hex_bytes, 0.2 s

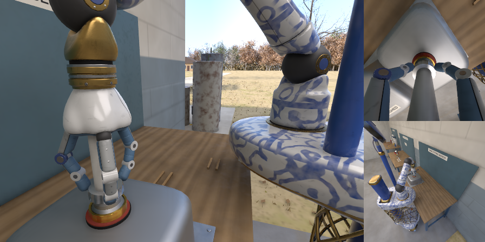R -119 173 262, 0 100 0, 100 0 0, 50, tips 0 -33 147, 28 16 147, -29 16 147. Base. Camera 349, 0 27 96, 100 0 0

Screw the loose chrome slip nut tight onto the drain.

7FC80A8007F48077FDC168007D58017DE7EF8007D781E802800800800
